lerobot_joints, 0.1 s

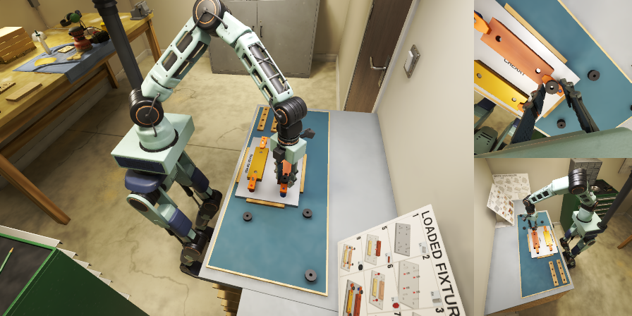R joints -35 45 -54 104 45 54 85, 517 -37 94, 1 0 -100, 83 -55 0, 40. Torso joints 403. Base. Camera 550 -608 786, -23 66 -72, 96 25 -8
{"j1.pos": -34.9, "j2.pos": 45.2, "j3.pos": -53.8, "j4.pos": 104.1, "j5.pos": 44.8, "j6.pos": 54.4, "j7.pos": 84.6, "grip.pos": 29, "t1.pos": 402.6, "forward.pos": 0.0, "left.pos": 0.0, "turn_left.pos": 0.0}

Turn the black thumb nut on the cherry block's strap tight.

{"j1.pos": -30.8, "j2.pos": 42.3, "j3.pos": -47.5, "j4.pos": 103.6, "j5.pos": 38.8, "j6.pos": 52.1, "j7.pos": 59.5, "grip.pos": 29, "t1.pos": 402.7, "forward.pos": -0.1, "left.pos": 0.2, "turn_left.pos": 0.0}
